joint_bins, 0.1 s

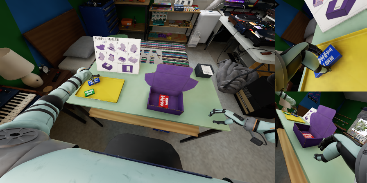R joints 65 100 -117 108 23 38 48, 334 -366 133, 3 47 -88, 83 48 29, 23, tips 13 21 104, 18 58 105, 4 57 105. L joints 35 47 -28 55 44 -59 67, 566 505 22, 0 0 -100, -79 -61 0, 45, tips 13 -7 105, 18 -64 105, 3 -64 105. Torso joints 321. Base. Head 10 52. Camera 93 13 640, 56 11 -82, 17 -98 -1

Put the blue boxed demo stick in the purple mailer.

128 128 128 128 128 128 128 73 128 128 128 128 128 128 128 128 128 127 135 133 142 136 113 132 95 128 128 128 128 128 128 128 128 128 128 128 128 128 128 128
